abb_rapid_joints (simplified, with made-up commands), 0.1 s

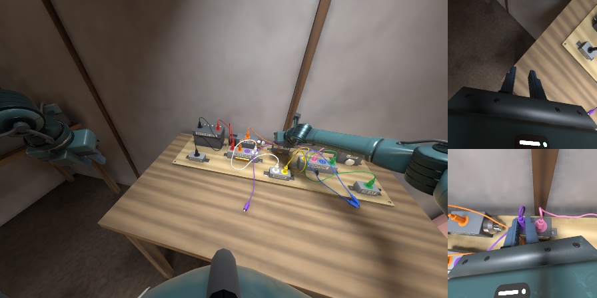R joints 84 38 -102 68 -132 34 -122, 724 -278 91, 78 0 -63, 0 -100 0, 13. L joints 129 81 -120 122 -101 79 -124, 437 378 210, 42 10 -90, 26 -97 1, 26. Torso joints 386. Base. Head 0 38. Camera 114 0 506, 79 0 -62, 0 -100 0
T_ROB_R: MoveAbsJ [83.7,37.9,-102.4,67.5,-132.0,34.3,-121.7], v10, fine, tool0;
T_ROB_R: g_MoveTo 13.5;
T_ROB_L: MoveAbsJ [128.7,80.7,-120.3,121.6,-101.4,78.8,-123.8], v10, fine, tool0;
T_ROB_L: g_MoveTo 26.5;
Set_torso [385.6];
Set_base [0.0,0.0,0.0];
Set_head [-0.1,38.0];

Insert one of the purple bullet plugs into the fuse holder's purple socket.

T_ROB_R: MoveAbsJ [82.6,37.1,-102.7,66.1,-131.8,33.4,-121.9], v80, fine, tool0;
T_ROB_R: g_MoveTo 0.4;
T_ROB_L: MoveAbsJ [128.6,80.3,-120.4,121.3,-101.3,78.7,-123.7], v20, fine, tool0;
Set_base [0.0,-0.3,0.0];
